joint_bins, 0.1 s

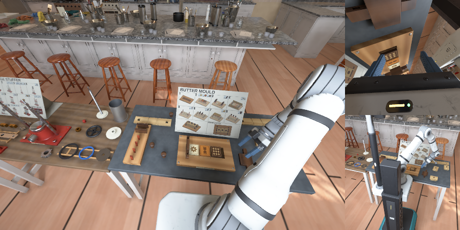R joints 38 42 106 17 71 46, 405 -190 912, -30 59 -75, -94 -3 35, 82. Torso joints 531. Base. Camera 4 156 1563, 69 6 -72, 8 -100 0

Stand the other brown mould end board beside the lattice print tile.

141 134 124 140 127 107 190 128 128 128 128
